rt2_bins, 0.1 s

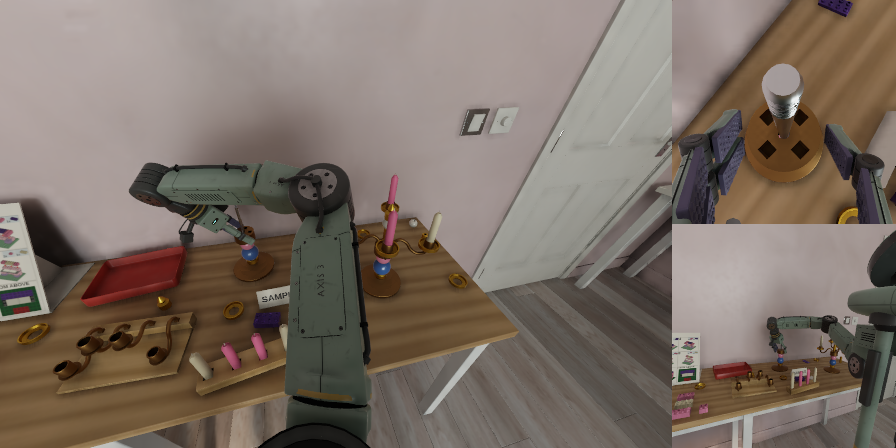R 803 138 147, 31 -44 -84, -82 -57 0, 72. Base. Camera 241 -19 562, 78 -18 -59, -22 -98 0

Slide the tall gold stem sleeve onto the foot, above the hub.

0 128 128 128 128 128 128 93 128 128 128
